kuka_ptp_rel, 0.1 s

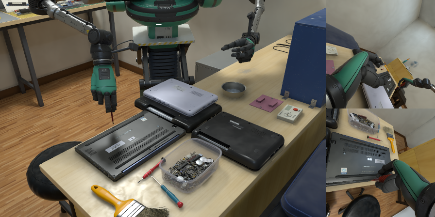R joints 100 59 -107 107 63 -59 50, 528 -232 100, -16 -9 -98, 98 10 -17, 10, tips 16 33 124, 24 59 126, 6 56 125, -10 43 56, -22 42 51. L joints -66 59 31 137 41 22 95, 363 211 207, 37 -93 -2, -93 -36 -3, 42, tips 15 -18 124, 23 -75 126, 6 -75 125, -10 -40 66, -21 -39 60. Torso joints 229. Base. Camera 1373 -137 584, -85 8 -51, 11 99 -2

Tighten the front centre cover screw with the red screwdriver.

R: PTP_REL {A1 -0.37, A2 0.59, A3 0.43, A4 -0.75, A5 3.30, A6 2.10, A7 -7.87}
R: GRIP(0.6)
L: GRIP(42.0)
